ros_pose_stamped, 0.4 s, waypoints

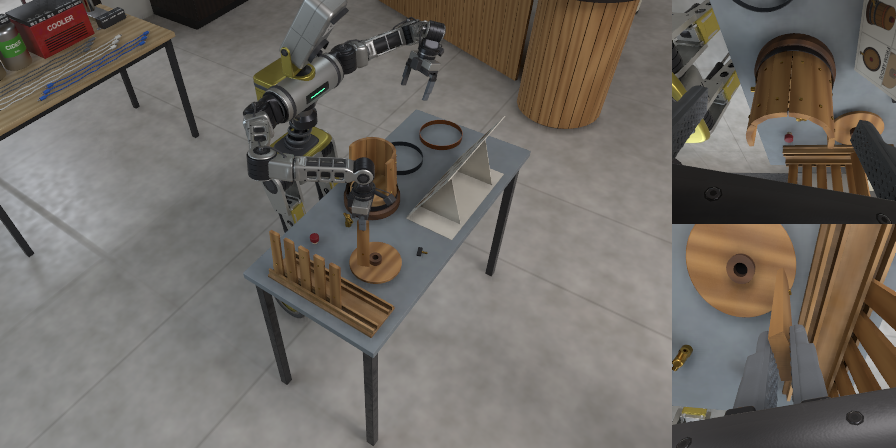R 512 -275 256, 1 -5 -100, 43 -90 5, 11. L 336 263 382, -11 -33 -94, 95 -31 0, 110. Base. Camera 1235 -1187 1499, -46 51 -73, 78 63 -6
right_pose: {position: {x: 0.5117, y: -0.2746, z: 0.2560}, orientation: {x: 0.975, y: 0.222, z: 0.000, w: 0.026}}
right_gripper: {position: 0.0109}
left_pose: {position: {x: 0.3363, y: 0.2628, z: 0.3820}, orientation: {x: 0.797, y: 0.579, z: -0.141, w: 0.102}}
left_gripper: {position: 0.1100}
base: {forward: 0.0000, left: 0.0000, turn_left: 0.000}

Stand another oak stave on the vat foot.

right_pose: {position: {x: 0.4302, y: -0.1436, z: 0.2712}, orientation: {x: 0.921, y: 0.389, z: 0.005, w: 0.014}}
right_gripper: {position: 0.0001}
left_pose: {position: {x: 0.3361, y: 0.2627, z: 0.3819}, orientation: {x: 0.797, y: 0.579, z: -0.140, w: 0.103}}
base: {forward: -0.0002, left: 0.0000, turn_left: 0.000}
